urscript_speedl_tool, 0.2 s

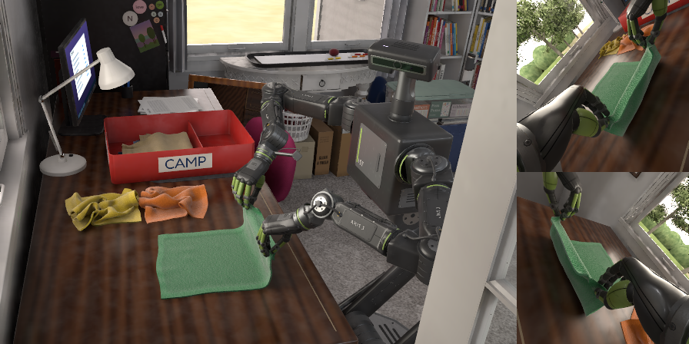R 9 834 1421, -12 98 -14, -60 -18 -78, 1, tips 19 42 123, 21 59 126, 4 57 125, -13 52 122, -28 54 110. L 73 834 1190, -18 98 6, 93 18 -33, 0, tips 14 -41 123, 21 -57 126, 4 -55 125, -12 -50 122, -28 -52 110. Base. Camera 956, 2 45 89, 100 -5 0

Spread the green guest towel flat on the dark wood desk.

speedl(in_tool([0.063, -0.100, 0.105, 0.19, 0.05, -0.13]), a=5) # right
rq_move(255) # right
set_thumb([0.000, 0.000, 0.000]) # right
set_index([0.000, 0.000, 0.000]) # right
set_middle([0.000, 0.000, 0.000]) # right
set_ring([0.000, 0.000, 0.000]) # right
set_little([0.000, 0.000, 0.000]) # right
speedl(in_tool([0.060, 0.108, 0.108, -0.21, 0.03, 0.16]), a=5) # left
rq_move(255) # left
set_thumb([0.000, 0.000, 0.000]) # left
set_index([0.000, 0.000, 0.000]) # left
set_middle([0.000, 0.000, 0.000]) # left
set_ring([0.000, 0.000, 0.000]) # left
set_little([0.000, 0.000, 0.000]) # left
set_base([0.000, 0.000, 0.00])
